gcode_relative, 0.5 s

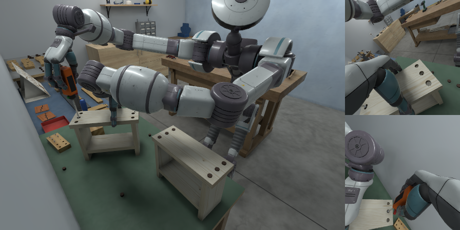R 797 -385 382, -1 0 -100, 94 35 -1, 36, tips 20 31 153, 30 88 155, 6 88 154. L 682 -278 219, 0 -1 -100, 67 74 -1, 119, tips 21 14 152, 30 -130 153, 6 -130 155. Base. Camera 1047 360 646, -65 -54 -53, -64 77 0

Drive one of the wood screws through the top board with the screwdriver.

T1 G91 G1 X0.1 Y-0.2 Z-7.7 A0.0 B0.0 C0.0 S21.4
